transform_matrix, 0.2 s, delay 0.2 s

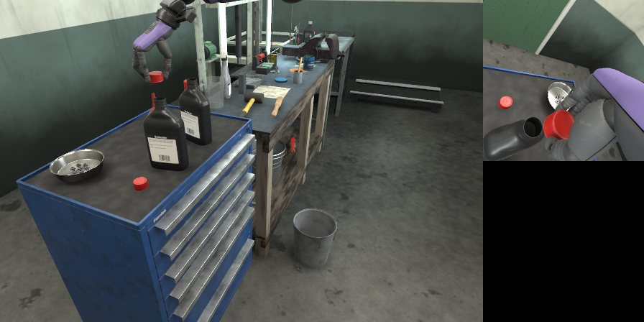R 675 35 1243, -1 0 -100, 60 80 0, 32, tips 15 20 122, 21 68 123, 4 68 123, -12 61 120, -28 63 108. Base. Camera 100 704 1482, 37 -77 -52, -91 -42 -2
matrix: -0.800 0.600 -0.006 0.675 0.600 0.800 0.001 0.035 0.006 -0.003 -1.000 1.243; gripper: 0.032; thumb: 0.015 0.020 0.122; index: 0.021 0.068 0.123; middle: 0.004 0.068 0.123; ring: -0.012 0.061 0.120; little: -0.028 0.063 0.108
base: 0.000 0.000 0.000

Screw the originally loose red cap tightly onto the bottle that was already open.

matrix: -0.799 0.601 -0.007 0.662 0.601 0.799 0.001 0.047 0.006 -0.003 -1.000 1.223; gripper: 0.017; thumb: 0.016 0.037 0.118; index: 0.020 0.058 0.121; middle: 0.004 0.062 0.121; little: -0.028 0.064 0.108
